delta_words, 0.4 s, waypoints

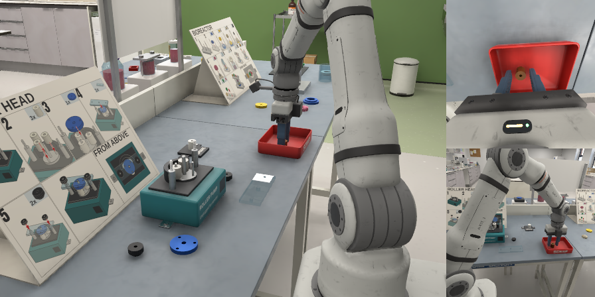R 163 456 1115, 0 100 0, 36 0 93, 38. Camera 484, 0 39 92, 100 1 0

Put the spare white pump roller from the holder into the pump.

R left 27 up 47 near 1 ccw 1
